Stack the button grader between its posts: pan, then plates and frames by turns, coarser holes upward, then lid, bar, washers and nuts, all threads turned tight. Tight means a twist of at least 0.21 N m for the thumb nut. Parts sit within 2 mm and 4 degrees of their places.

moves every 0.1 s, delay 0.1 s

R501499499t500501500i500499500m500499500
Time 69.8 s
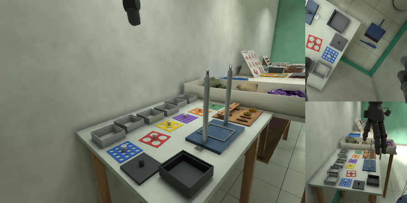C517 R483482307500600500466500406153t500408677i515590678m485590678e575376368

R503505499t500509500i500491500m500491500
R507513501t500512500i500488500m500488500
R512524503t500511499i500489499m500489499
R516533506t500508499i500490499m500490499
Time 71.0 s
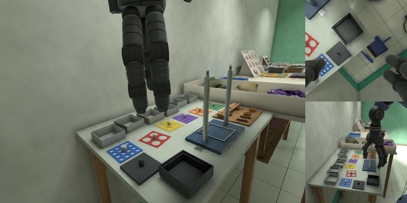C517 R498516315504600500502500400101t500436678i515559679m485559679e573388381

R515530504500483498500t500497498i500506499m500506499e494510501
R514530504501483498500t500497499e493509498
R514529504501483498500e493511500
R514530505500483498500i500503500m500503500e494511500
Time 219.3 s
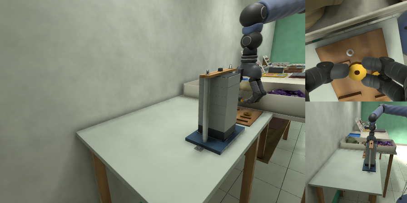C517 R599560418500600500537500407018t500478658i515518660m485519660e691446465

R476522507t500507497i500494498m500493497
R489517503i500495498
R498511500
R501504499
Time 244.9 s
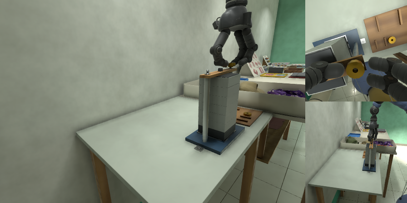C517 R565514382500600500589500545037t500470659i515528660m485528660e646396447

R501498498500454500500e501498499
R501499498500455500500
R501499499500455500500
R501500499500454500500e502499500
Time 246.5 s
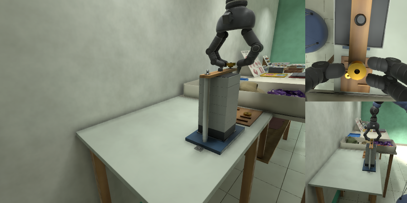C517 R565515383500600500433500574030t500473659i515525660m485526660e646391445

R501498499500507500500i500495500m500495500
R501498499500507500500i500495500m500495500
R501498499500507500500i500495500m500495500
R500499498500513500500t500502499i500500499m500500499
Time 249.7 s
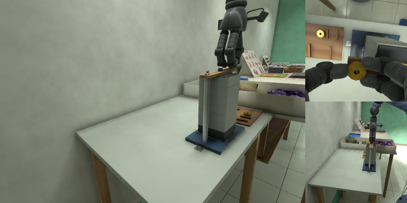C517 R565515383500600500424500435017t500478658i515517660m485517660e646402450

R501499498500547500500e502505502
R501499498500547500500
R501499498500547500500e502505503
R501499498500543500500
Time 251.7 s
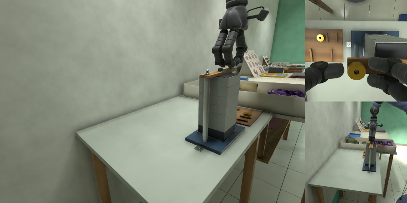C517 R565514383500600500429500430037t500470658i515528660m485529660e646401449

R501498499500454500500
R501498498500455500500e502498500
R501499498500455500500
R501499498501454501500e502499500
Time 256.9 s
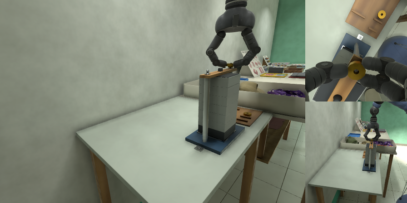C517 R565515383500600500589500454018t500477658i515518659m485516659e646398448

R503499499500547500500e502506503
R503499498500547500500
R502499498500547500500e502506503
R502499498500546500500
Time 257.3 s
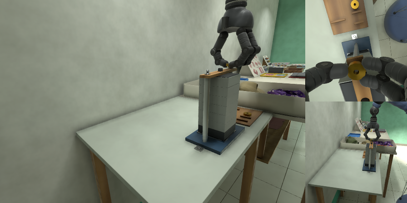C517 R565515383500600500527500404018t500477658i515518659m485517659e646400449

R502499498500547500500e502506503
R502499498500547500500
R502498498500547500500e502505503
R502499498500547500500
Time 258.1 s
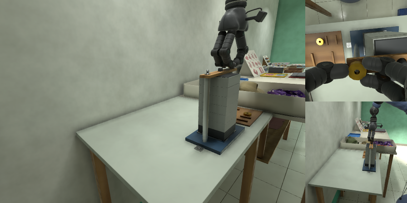C517 R565515383501600500412500453018t500478658i515518660m485517659e645403450

R501499498500547500500e503505503
R501499498500547500500
R501499498500541500500
R500499498500522500500
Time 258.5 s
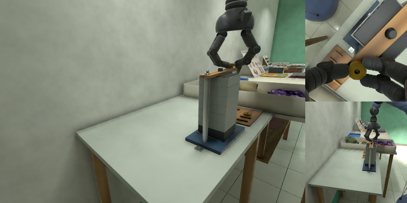C517 R565515383500600500403500523018t500478658i515519660m485517659e645404450

R500498498501507500500
Rt500504498i500498499m500497498e502499500
Rt500503499i500498500
hold
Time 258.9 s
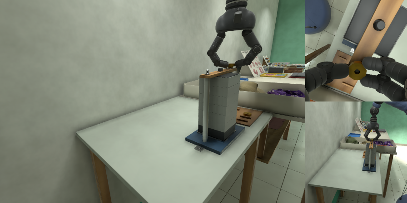C517 R565515383500600500409500542018t500478658i515519660m485517659e645405450

R501498499500499500500t500502499i500499500m500498499
R501498499500496500500t500501500m500499500
R500498498500492500500t500499500i500501500m500501500
R500497498500487500500t500498500i500502500m500502500e503499501
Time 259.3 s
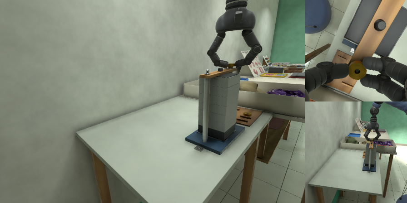C517 R565515383500600500408500540019t500478659i515519660m485518659e645405451

R501497498500479500500t500496499i500504499m500504499
R501497498500467500500t500495500i500505500m500507500e502499500
R500498499500457500500t500494500i500507500m500510500
R500498499500454501500t500496500m500509501e502499499
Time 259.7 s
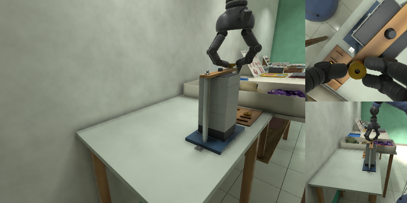C517 R565515383500600500400500507027t500474658i515523660m485522659e646403450

R501499498500454501500m500504501
R501499498501454500500e501498500
R501499499501454500500m500499500
R500498499500455500500e502499500
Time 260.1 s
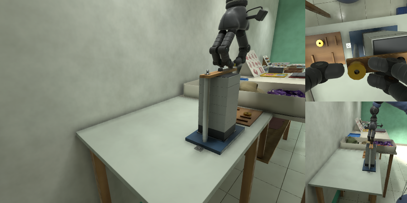C517 R565515383500600500420500440037t500470658i515528660m485529660e646402449

R501498499500454500500
R501498498500454500500e502499500
R501499498500454500500
R500499499500455500500e502499500
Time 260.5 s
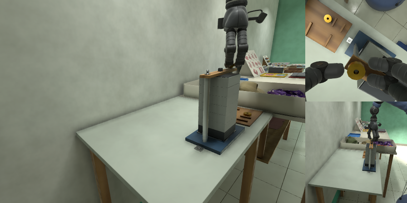C517 R565514383500600500478500402037t500470658i515528660m485529660e646401449

R500499499500454501500
R501498498501454501500e502499500
R501499498501454500500
R500499498500454500500e501498500
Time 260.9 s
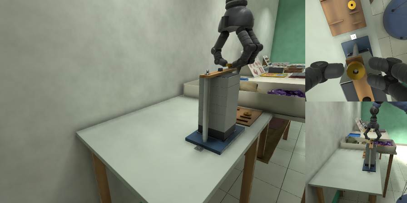C517 R565515383500600500546500411037t500470658i515528660m485529660e646399448

R500499499500454500500
R501498499500455500500e503499500
R501498498500455500500
R501498498500454501500e503499500
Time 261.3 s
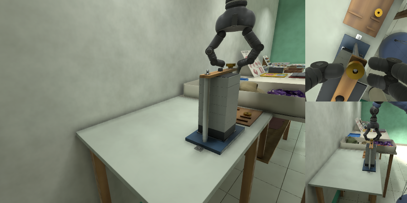C517 R565515383500600500593499463037t500470658i515528660m485529660e646398448

R501499499500454501500
R500499499501454500500e500499500
R500499498501455500500
R500498498500455500500e503498500
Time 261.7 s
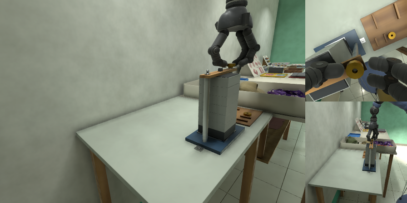C517 R565515383500600500595500532037t500470658i515528660m485529660e646396447

R501498499500454500500
R501498499500454501500e503498499
R501499498500454501500
R501499498500455500500
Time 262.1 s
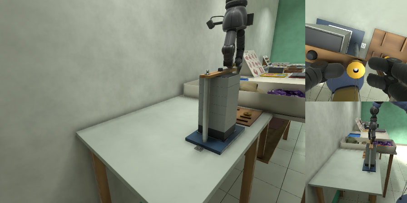C517 R565515383500600500551500586037t500470658i515528660m485529660e646395446

R501500499500455500500e502499500
R500500499500454500500
R500499498500454500500
R501500498500454500500e501499500
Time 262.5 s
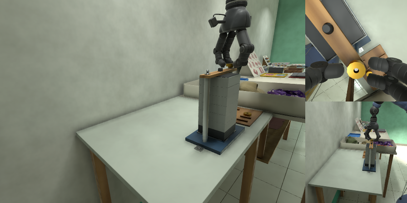C517 R565515383500600500483500599037t500470658i515528660m485529660e646393446

R501500499500458501500
R501499499501474501500
hold
hold
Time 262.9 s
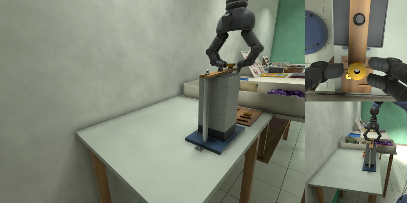C517 R565515383500600500431500572037t500470658i515528660m485529660e646392445

hold
R500498498500503500500t500509500i500492500m500492500
R500498498500506500500t500512500i500489500m500488500
R500499498500507500500t500501500i500499500m500499500
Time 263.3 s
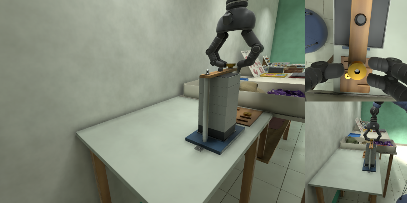C517 R565515383500600500433500574033t500471658i515527660m485527660e646392445

R500499499500507500500t500500499i500500499m500501499
R500499499500507500500t500501497i500500498m500500498
R501499499500508500500t500505497i500496498m500496498e502500500
R501499499500514500500t500505498i500496499
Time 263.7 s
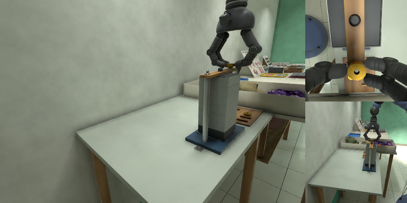C517 R565515382500600500442500582024t500476657i515522659m485523659e646393445

R501498498500523500500
R500498499500534500500t500505499i500497500m500497500
R500498499500543500500i500497499e501505503
R501498499500546500500i500497499
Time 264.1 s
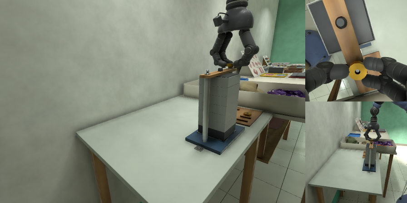C517 R565515382500600500472500596019t500478657i515520659m485520658e646394446

R501499499500546500500t500505499i500496499m500497500e502506504
R501499499500547500500t500506498
R501499499500547500500e502506504
R502499500499547500500
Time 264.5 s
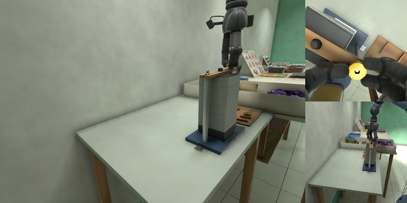C517 R565515382500600500542500591018t500478658i515519659m485518659e646395446

R502499499500547500500e502505503
R502499499500547500500
R502499499500547500500e502506503
R503499499500547500500
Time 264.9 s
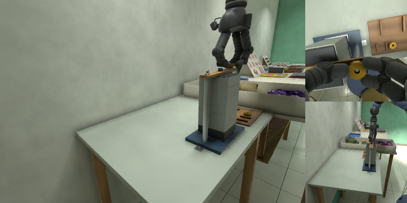C517 R564515382500600500591500540018t500478658i515519659m485518659e646396447

R503499499500546500500e501506503
R503500498500547500500
R503499498500547500500e501506503
R503499498500547500500
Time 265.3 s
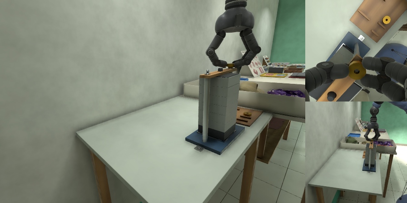C517 R564515383500600500595500470018t500478658i515518659m485518659e645398448

R503499498500547500500e502506503
R502499498500546500500
R502499497500546500500m500499499e501506503
R502499497500547500500
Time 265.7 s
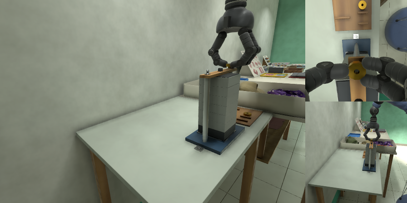C517 R564515383500600500552500415018t500478658i515518659m485518659e645399448

R502499497500547500500e501506503
R502499497500547500500
R502499497500547500500e502505503
R502499497500547500500
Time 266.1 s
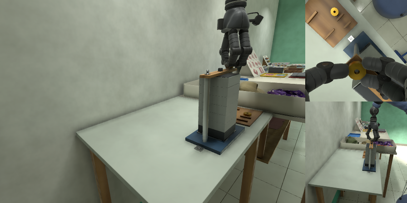C517 R565515383500600500482500402018t500478658i515518659m485518659e645401449

R501499497500547500500e502505503
R501499497500547500500
R501499497500547500500e502506503
R500499497500547500500
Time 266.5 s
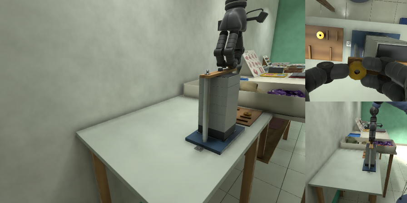C517 R565515383500600500422500438018t500478658i515518659m485518659e645402450

R500499497500546500500e501505502
R500499497500547500500
R500499497500547500500e501505502
R500499498500541500500
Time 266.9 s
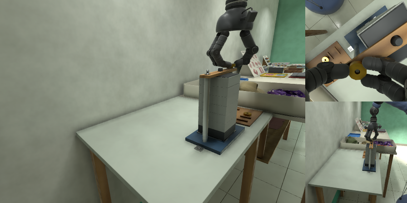C517 R565515383500600500400500505018t500479658i515519659m485519659e645404450

R500499498501523500500
hold
hold
R500498499500497500500
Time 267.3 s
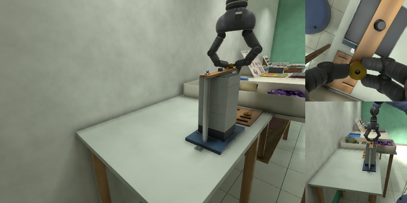C517 R565515382500600500409500542018t500479658i515519659m485519659e645404450

R500497499500493500500t500502499i500498500m500499500
R500497498500487500500t500499500i500501500m500501500
R500497498500480500500t500498500i500502500m500502500e502499500
R500497499500469500500t500497500i500503500m500503500
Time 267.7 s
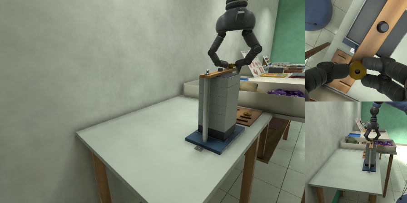C517 R565515383500600500405500532019t500478658i515519660m485519659e645405450

R500497498500459501500t500496500i500504500m500504500e503498499
R500498498500454500500t500493500i500507500m500508500
R501499499501454500500t500493500i500506500
R501500499500454500500t500496500e502500501
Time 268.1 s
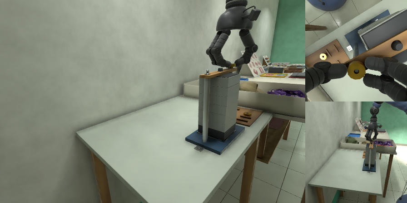C517 R565515382500600500403500476029t500473658i515524660m485524659e645403450

R501499499500454500500t500499500i500502500
R500498498500454500500t500501500e502498500
R500498498500454500500
R501498499500454501500e503499499
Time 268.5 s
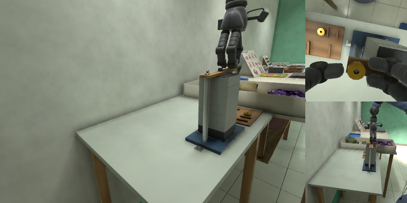C517 R565515382500600500442500419037t500469658i515528660m485529659e645401449

R501499499500454501500
R501499498501454500500
R501499498501454500500e500498499
R500498499500455500500
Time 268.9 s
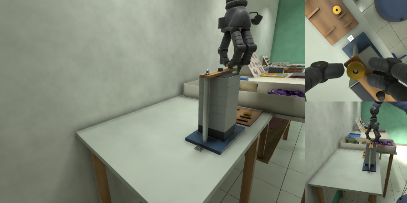C517 R565515382500600500509500400036t500470658i515528660m485529659e645401449

R500498498500455500500e503499501
R501499498500454500500
R501499499500454500500e502499500
R501499499500454501500
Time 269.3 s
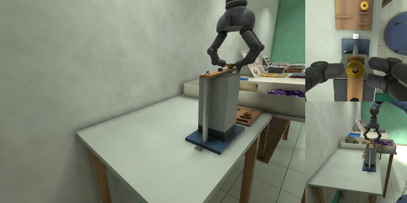C517 R565515382500600500571500430036t500470658i515528660m485529659e646399448

R500498498501455501500e502498500
R500498498501454500500
R500498498500454500500e502498500
R501499499500454500500
